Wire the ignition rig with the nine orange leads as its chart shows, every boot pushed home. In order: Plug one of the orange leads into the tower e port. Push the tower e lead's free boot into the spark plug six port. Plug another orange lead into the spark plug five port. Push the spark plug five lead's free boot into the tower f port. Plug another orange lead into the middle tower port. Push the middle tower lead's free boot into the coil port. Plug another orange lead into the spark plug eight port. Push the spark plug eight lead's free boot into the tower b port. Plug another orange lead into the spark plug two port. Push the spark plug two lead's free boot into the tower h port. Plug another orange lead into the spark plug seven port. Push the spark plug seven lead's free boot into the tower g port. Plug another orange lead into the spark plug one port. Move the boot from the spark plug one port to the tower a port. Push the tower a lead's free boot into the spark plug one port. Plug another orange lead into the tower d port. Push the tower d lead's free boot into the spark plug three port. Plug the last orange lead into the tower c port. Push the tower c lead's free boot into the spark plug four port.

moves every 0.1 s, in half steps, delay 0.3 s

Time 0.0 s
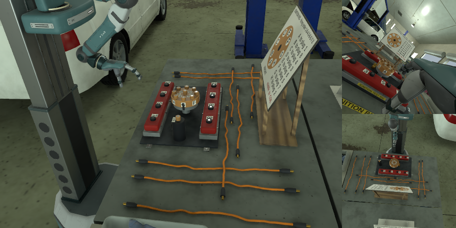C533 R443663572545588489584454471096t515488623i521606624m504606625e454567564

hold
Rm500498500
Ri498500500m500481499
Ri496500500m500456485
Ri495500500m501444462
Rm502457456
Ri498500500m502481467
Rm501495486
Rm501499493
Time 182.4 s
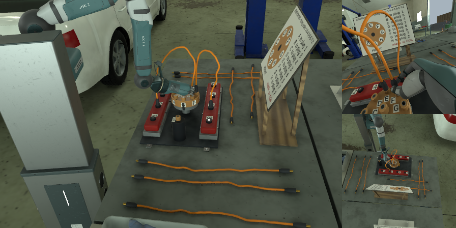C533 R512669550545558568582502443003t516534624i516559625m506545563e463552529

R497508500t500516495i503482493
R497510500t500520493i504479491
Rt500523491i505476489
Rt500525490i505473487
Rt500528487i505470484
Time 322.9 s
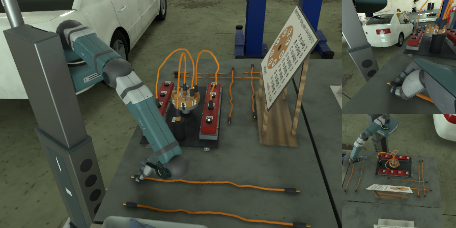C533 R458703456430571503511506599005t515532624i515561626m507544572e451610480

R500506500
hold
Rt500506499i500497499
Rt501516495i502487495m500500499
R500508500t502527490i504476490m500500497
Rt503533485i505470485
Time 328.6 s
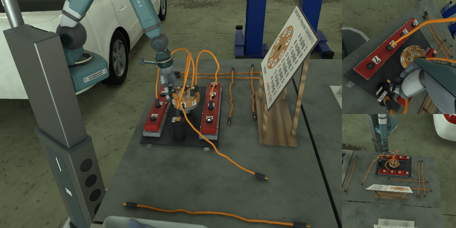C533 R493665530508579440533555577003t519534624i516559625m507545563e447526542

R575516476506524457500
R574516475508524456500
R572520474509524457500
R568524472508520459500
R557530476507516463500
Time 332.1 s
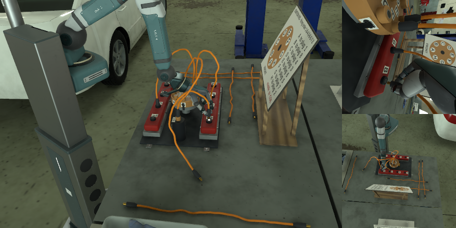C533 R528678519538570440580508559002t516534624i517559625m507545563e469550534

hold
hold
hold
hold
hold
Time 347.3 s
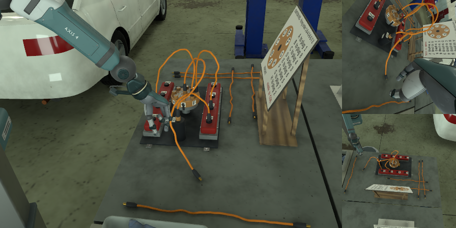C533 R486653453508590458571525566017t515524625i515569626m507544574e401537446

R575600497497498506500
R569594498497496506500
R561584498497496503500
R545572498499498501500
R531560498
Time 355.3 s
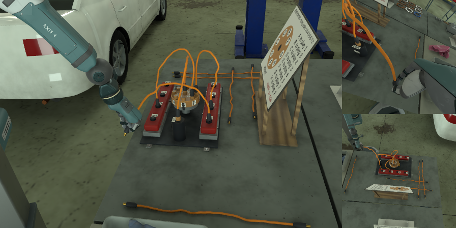C533 R454652463472590534583540462002t515535624i516560625m507545563e388526445

hold
hold
B503500499
B508500495
B515500491
B522500486
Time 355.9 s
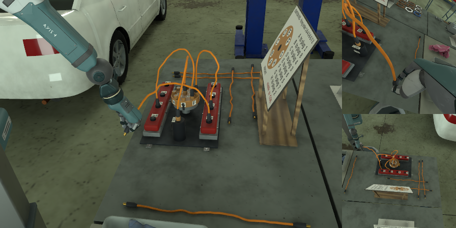C533 R454652463472590534583541462002t515535624i516560625m507545563e388526445

B528500482
B534499478
B539499475
B545499472
B550499470
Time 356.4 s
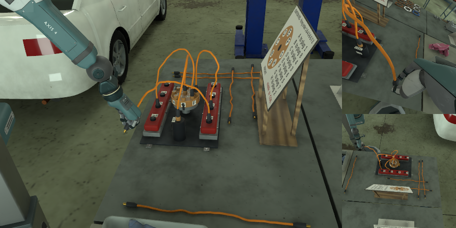C533 R454652469474590535581541457002t515535624i516560625m507545563e386526455

B555498466
B559498462
R500500500 B563498461
B567497459
B570497456
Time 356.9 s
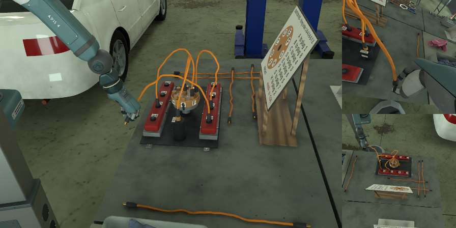C533 R453652482478590538575540448002t515535624i516560625m507545563e384526475

B573497455
B574497455
B575497453
R501500499 B577496452
B578496452
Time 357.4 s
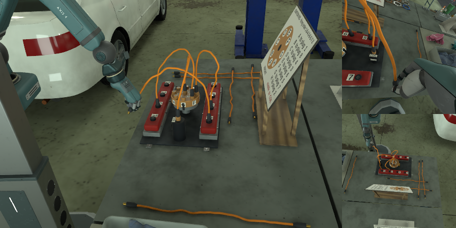C533 R454652498483590541567540438002t515535624i516560625m507545563e385526498

B577496453
B576497455
Rt505530486i506468483 B575497455
B573497455
B571497455
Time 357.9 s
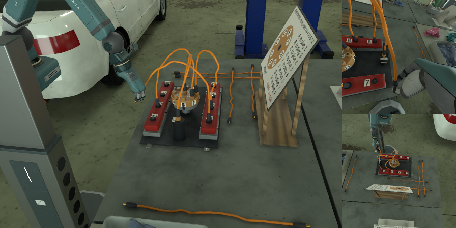C533 R459652516491590543555540427002t515535624i516560625m507545563e391526529

B568497457
B565497460
B561497462
B557498466
B553498469
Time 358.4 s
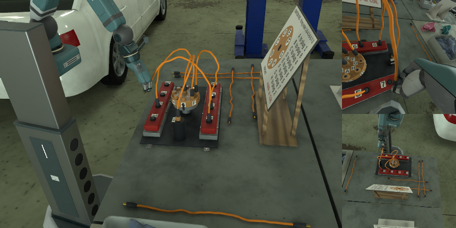C533 R467652533498590544543540419002t516535624i516559625m507545563e401526557

B548498472
B542498474
B536499479
B531499483
R500500500 B525499486
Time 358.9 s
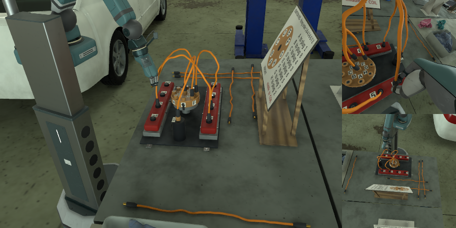C533 R474652545503590544533540415002t516535624i516559625m507545563e413526577

B518499489
B512499493
hold
hold
hold
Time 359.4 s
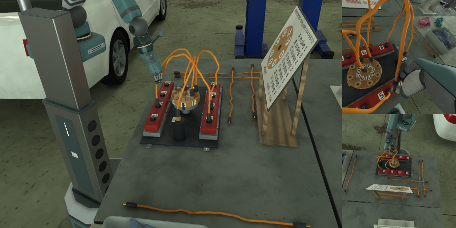C533 R478652551506590544528540413002t516535624i516559625m507545563e420526588

hold
hold
hold
hold
hold
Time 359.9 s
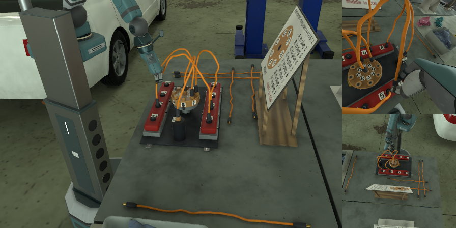C533 R478652551506590544528540413002t516535624i516559625m507545563e420526588

hold
R490498502503504503500 B500500500
R475496504506506505500
R459494509509512508500
R447494517512516511500
R445496531513516512500
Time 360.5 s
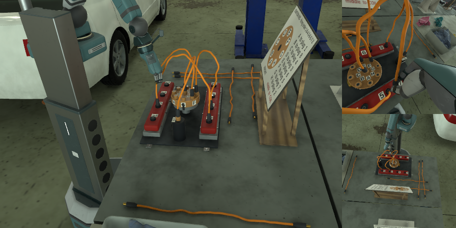C533 R477652551506589545526542413002t516535624i516559625m507545563e419525588

R450496547515514513500
R469498561512508511500
R488500570507502507500
R505504575503498503500
R517508574501494499500
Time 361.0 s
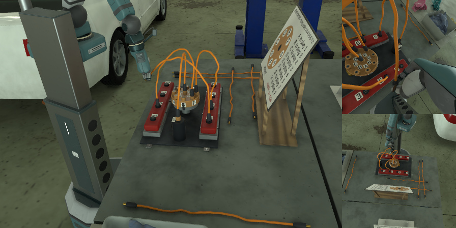C533 R465651557504585552512552415002t516535624i516559625m507545563e415522590

R526510572497490495500
R535510569494488489500
R544514561492490482500
R550518553489492474500
R560520535487496464500
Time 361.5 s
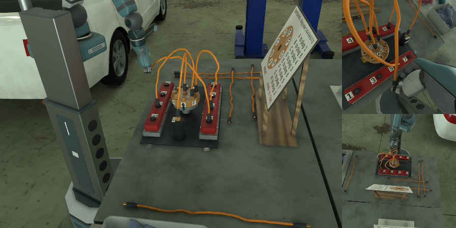C533 R468652578502584554515553417002t516535624i516559625m507545563e416520599

R565520518485502454500t502530486
R563520495485506448500
R560518476483510447500t502532485
R553518462485512448500
R547520454486512453500
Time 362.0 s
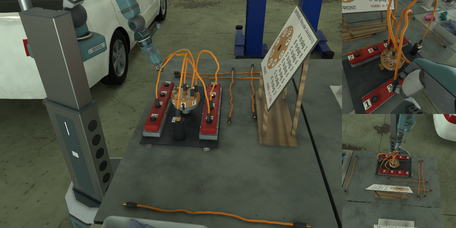C533 R481657586521586546531539413002t517535624i516559625m507545563e422522602

R537526453487510461500
R527532457489508471500
R516532474493506481500
R506528487
R500516494
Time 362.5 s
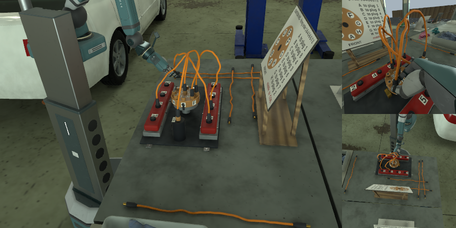C533 R495661577558575532534513407002t516535624i516559625m507545563e436534594

hold
hold
hold
hold
hold
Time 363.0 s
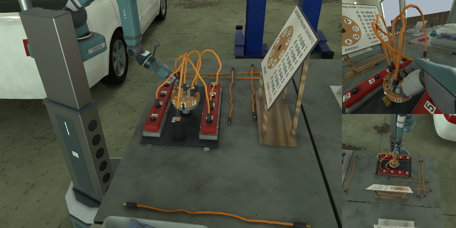C533 R498667573565571528532508406002t516535624i516559625m507545563e442542590

hold
R503502500495494503500
R504504501489488509500
R504504501486486512500
R501502501486486512500
R501504501
R501504501497496503500
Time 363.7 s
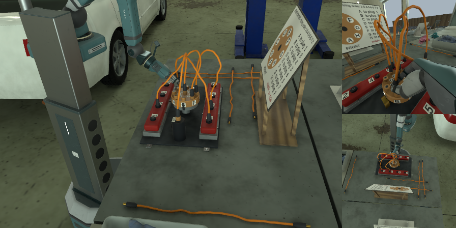C533 R498667573561575527537504407002t516535624i516559625m507545563e442542590

R501506501
R501506501
hold
R501504501
R501506501
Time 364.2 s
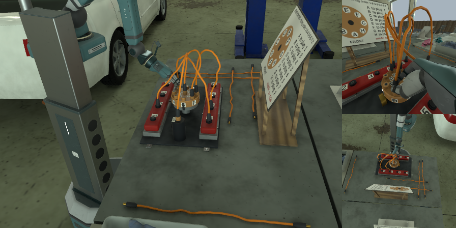C533 R498668573556578526541501409002t516535624i516559625m507545563e442542590

R501508501
R500510500
R501510501
R500506503
hold
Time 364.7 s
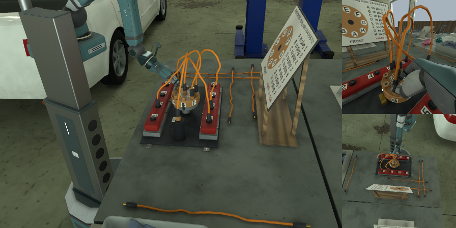C533 R498669573556578526541501409002t516535624i516559625m507545563e443543589

hold
hold
R500510503t503531486i506469485
R499514504
R499514504t503530487i506470486
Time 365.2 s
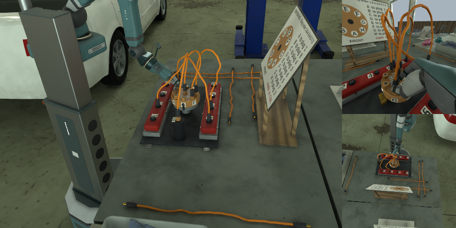C533 R498670573556578526541501409002t516535624i516559625m507545563e443543589

R497514506t502529487
R497516506i506470486
R499518504t502528488
R499520504i506471486
R499520504
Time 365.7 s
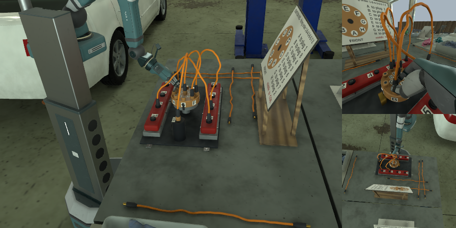C533 R498671573557578526541501409002t517535624i516560626m507545563e444545589

hold
hold
R500514506
hold
hold
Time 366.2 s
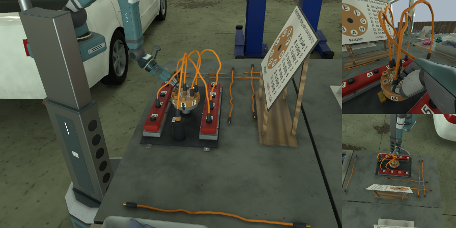C533 R498672573557578526541500409002t518535624i516560625m507545563e445546588

R499506504t501525490i505474489m500500501
R499500504t499512495i502487495m500498503
R499500504t498497499i500503499m499498509
Rt498491500i499508500m500499506
Rt498490500i499508500m500500505
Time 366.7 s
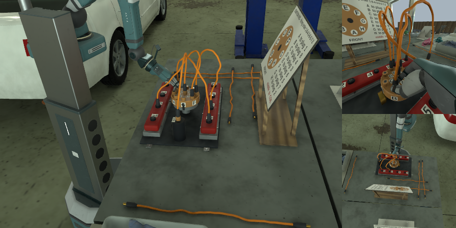C533 R498672573556578526541501409003t517535624i516560625m507545564e444545589

Rt499492501i500507501m500500504
Rt500497500i500502500m499500505
Rm499501505
Rt500501500m500501505
Ri500499500
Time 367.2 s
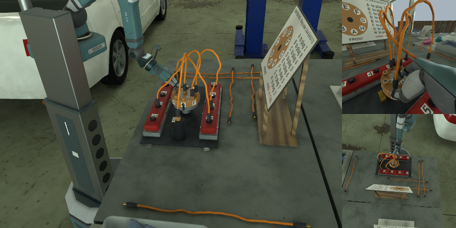C533 R497672573556579526541501409016t515525624i515569626m506543573e444545589

R500498503t500500501i500501500
R493492502
R483484501501502501500t500499500
R471472506503504503500
R464462516506502505500i500499500m500500499
